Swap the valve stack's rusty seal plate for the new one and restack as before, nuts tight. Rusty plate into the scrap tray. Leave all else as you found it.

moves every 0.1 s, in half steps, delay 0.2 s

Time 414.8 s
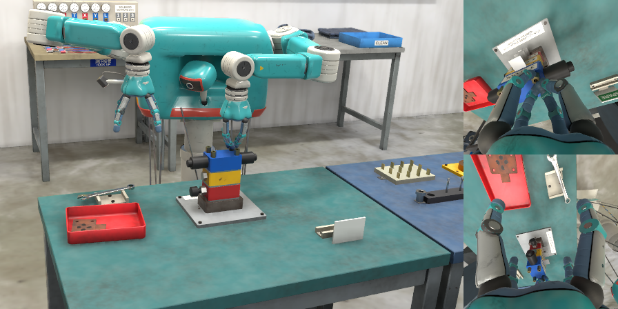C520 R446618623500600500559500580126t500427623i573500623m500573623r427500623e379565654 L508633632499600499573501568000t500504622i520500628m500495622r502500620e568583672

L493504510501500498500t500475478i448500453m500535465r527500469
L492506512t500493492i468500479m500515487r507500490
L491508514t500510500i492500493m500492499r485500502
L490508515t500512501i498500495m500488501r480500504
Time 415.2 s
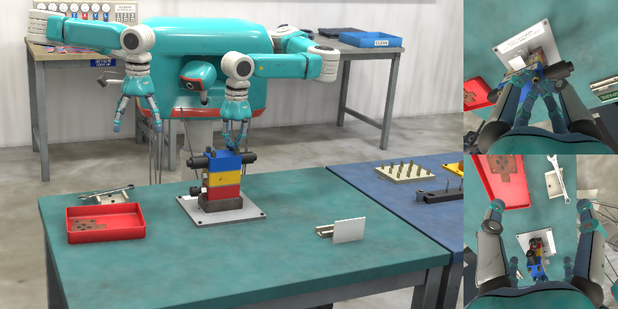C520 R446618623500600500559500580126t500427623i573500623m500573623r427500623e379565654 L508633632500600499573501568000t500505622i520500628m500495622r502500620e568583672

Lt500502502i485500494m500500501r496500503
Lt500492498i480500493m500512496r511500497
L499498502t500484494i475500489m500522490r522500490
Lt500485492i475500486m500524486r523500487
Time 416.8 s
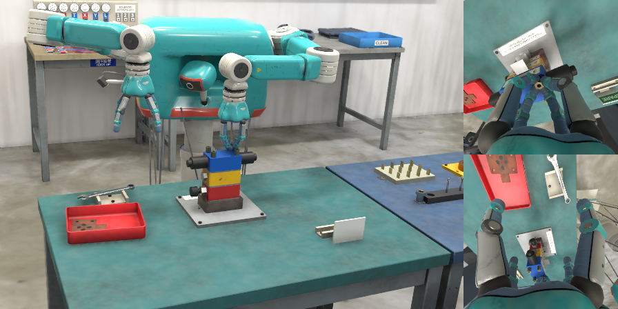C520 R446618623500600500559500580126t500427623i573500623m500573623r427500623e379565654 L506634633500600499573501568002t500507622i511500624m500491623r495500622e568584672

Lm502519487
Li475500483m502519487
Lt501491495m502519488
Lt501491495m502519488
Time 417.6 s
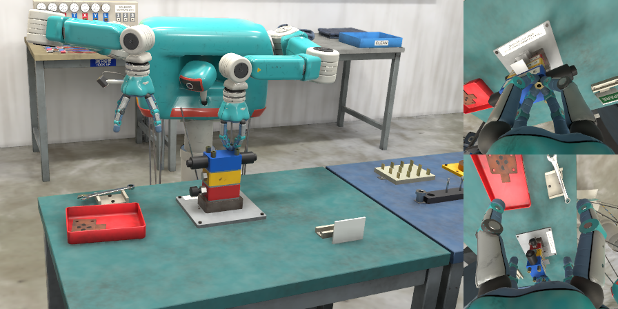C520 R446618623500600500559500580126t500427623i573500623m500573623r427500623e379565654 L506634633500600499573501568004t500508622i512500624m500491623r494500623e567584672

Lt500490494i477500486r517500488
hold
hold
hold
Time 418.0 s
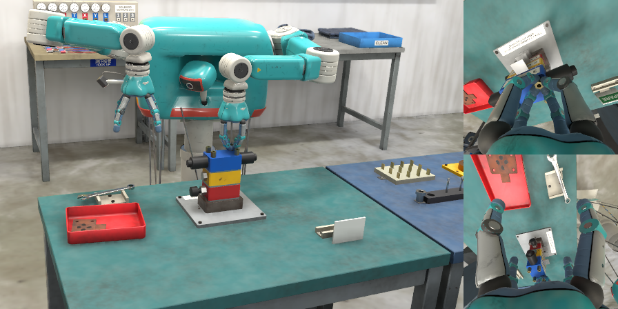C520 R446618623500600500559500580126t500427623i573500623m500573623r427500623e379565654 L506634633500600499573501568003t500508622i512500624m500491623r495500622e568584672

hold
hold
hold
hold
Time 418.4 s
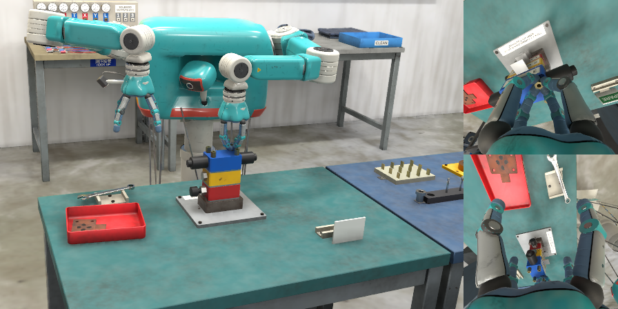C520 R446618623500600500559500580126t500427623i573500623m500573623r427500623e379565654 L506634633500600499573501568002t500507622i511500624m500491623r495500622e568584672

hold
hold
hold
hold
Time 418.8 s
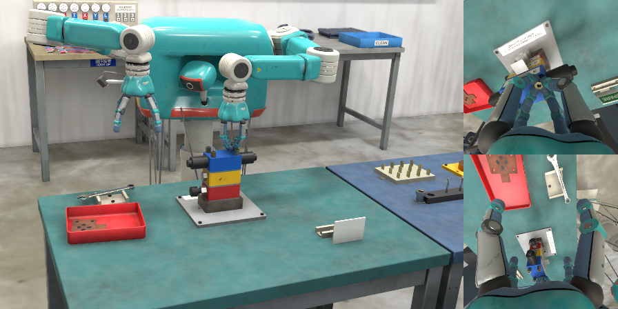C520 R446618623500600500559500580126t500427623i573500623m500573623r427500623e379565654 L506634633500600499573501568002t500507622i511500624m500491623r495500622e568584672

hold
hold
hold
hold
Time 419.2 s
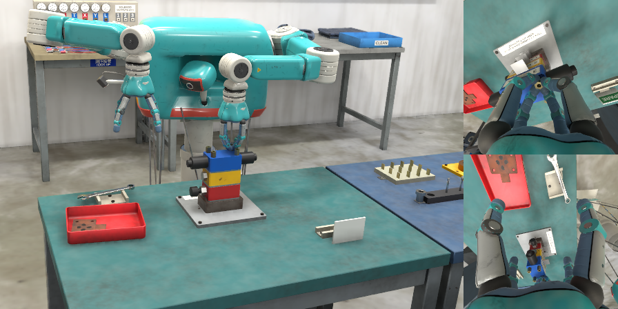C520 R446618623500600500559500580126t500427623i573500623m500573623r427500623e379565654 L506634633500600499573501568002t500507622i511500624m500491623r495500622e568584672

Li476500485m500520487
hold
hold
Li477500485m500519487
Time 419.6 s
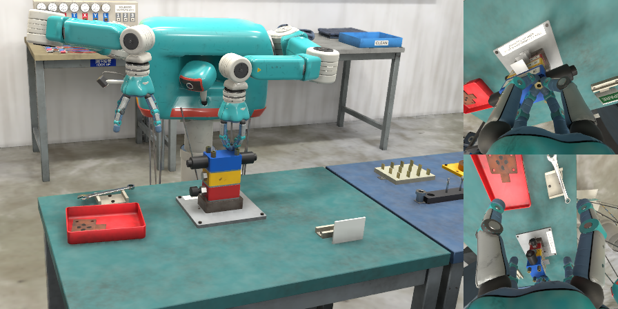C520 R446618623500600500559500580126t500427623i573500623m500573623r427500623e379565654 L506634633500600499573501568002t500507622i511500624m500491623r496500622e568584672

hold
hold
hold
hold
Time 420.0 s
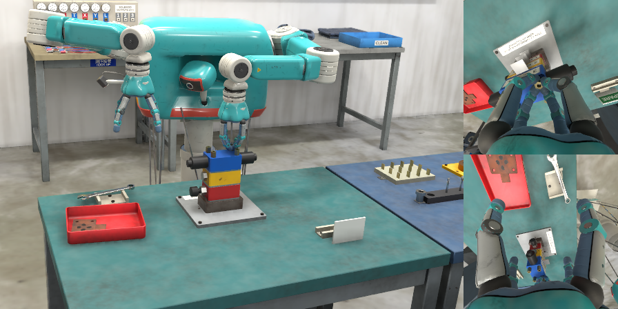C520 R446618623500600500559500580126t500427623i573500623m500573623r427500623e379565654 L506634633500600499573501568002t500507622i511500624m500491623r496500622e567584672

hold
hold
hold
hold
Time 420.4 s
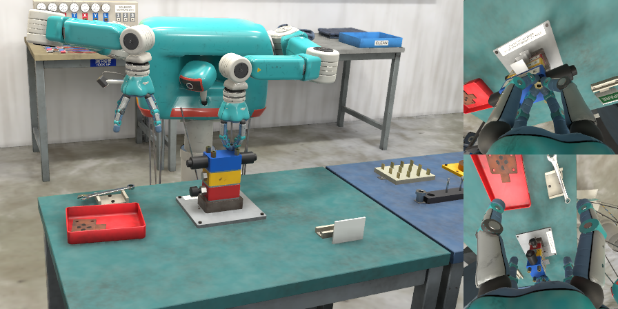C520 R446618623500600500559500580126t500427623i573500623m500573623r427500623e379565654 L506634633500600499573501568002t500507622i511500624m500491623r496500622e568584672

hold
hold
hold
hold
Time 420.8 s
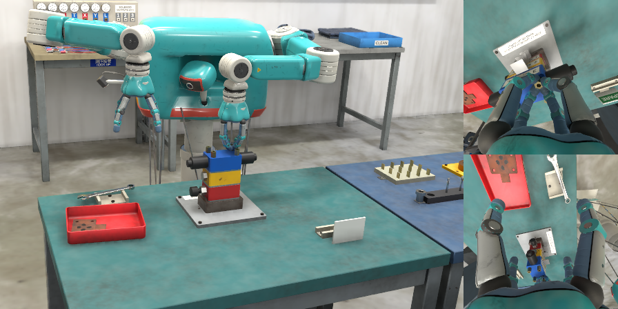C520 R446618623500600500559500580126t500427623i573500623m500573623r427500623e379565654 L506634633500600499573501568002t500507622i511500625m500491623r496500622e567584672

hold
hold
hold
Lt500493496i482500490m500514492r512500493
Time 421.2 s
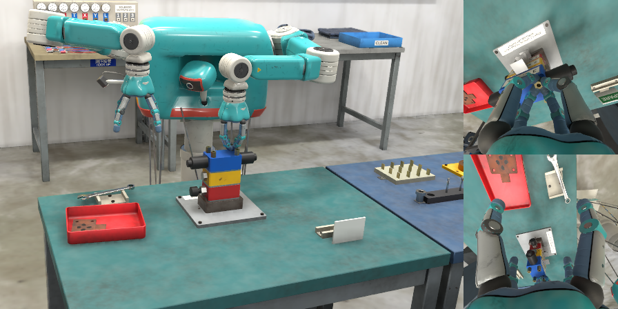C520 R446618623500600500559500580126t500427623i573500623m500573623r427500623e379565654 L507634633500600499573501568002t500507622i512500625m500491623r496500621e567584672

Lt500498499i495500498m500504498r504500498
L497496507t500501500i501500500m500499500r499500500
L497496505502492501500t500503500i502500500m500497500r497500500
L497496505500452500500t500504500i503500500m500496500r496500500
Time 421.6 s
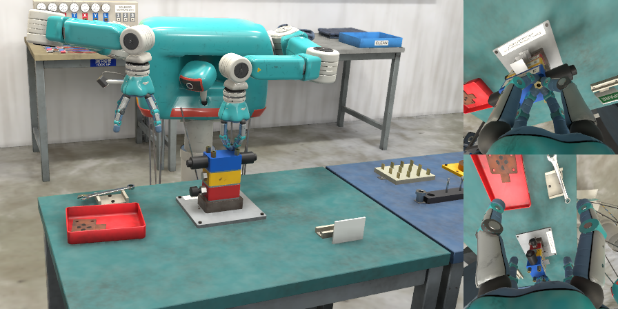C520 R446618623500600500559500580126t500427623i573500623m500573623r427500623e379565654 L507634633500600499573500568002t500507622i512500625m500491623r496500622e567584672

L498496504498408499500t500505500i505500500m500495500r495500500
L496498503496386498500t500509501i506500499m500493500r489500500
L497498501496382498500t500509501i504500499r489500500
L499498502498382499500t500505501i502500499e498498499
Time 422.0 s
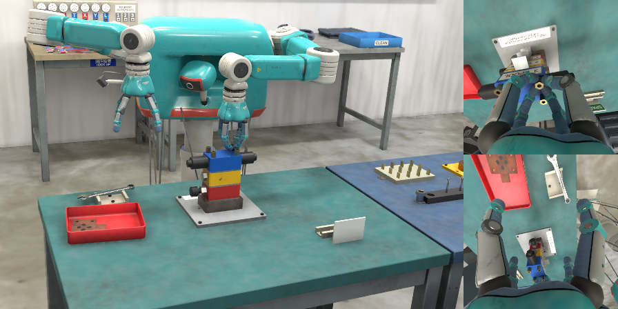C520 R446618623500600500559500580126t500427623i573500623m500573623r427500623e379565654 L506634634500600500536500593012t500512622i515500625m500487623r490500622e567585672

L501500503498382499500t500496500i493500499m500504500r502500501
L502500501496380498500t500495500i493500499m500504500r502500501
L502502501496388498500t500495500m500503501
L499500502498430499500t500496500i494500499m500504500r505500500
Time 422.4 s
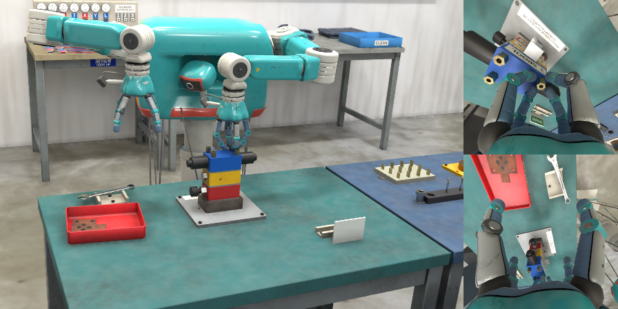C520 R446618623500600500559500580126t500427623i573500623m500573623r427500623e379565654 L506634634500600500452500588017t500516623i516500624m500486622r483500623e567585672

L499498502500474500500t500496500i499500500m500504500
Lt500495500i501500500m500505500r505500500
Lt500501500m500499500
Lt500496498i492500497m500507497r507500497
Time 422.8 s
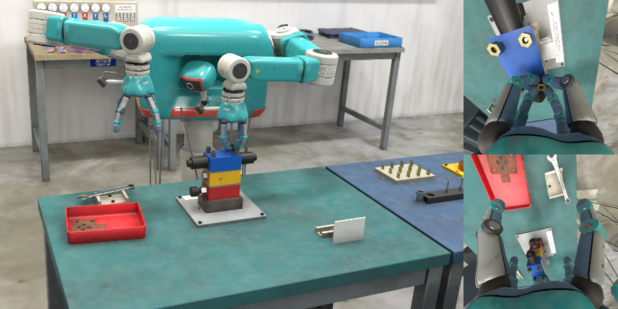C520 R446618623500600500559500580126t500427623i573500623m500573623r427500623e379565654 L506635634500600500420500560009t500512623i511500623m500489623r487500623e567586672

Lt500492496i486500494m500511494r512500494
Lt500493497i488500495m500509495r509500495
L498496504500514500500t500491495i485500492m500512493r513500492
L498496504502558501500t500484489i477500484m500521485r523500484
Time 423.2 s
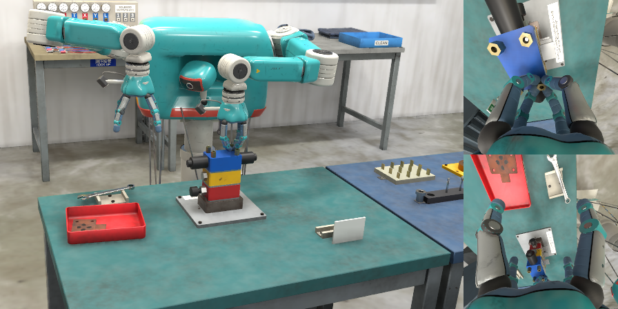C520 R446618623500600500559500580126t500427623i573500623m500573623r427500623e379565654 L506635633500600500420500560004t500510623i509500623m500493622r490500623e567586672

L498496504502600501500t500476482i468500472m500530474r532500472
L500496504502620501500t500474479i464500466m500533469r535500467e504494502
L500496504502622501500t500472476i462500462m500535465r537500463
L500496504504622500500t500470473i460500456m500537460r539500458
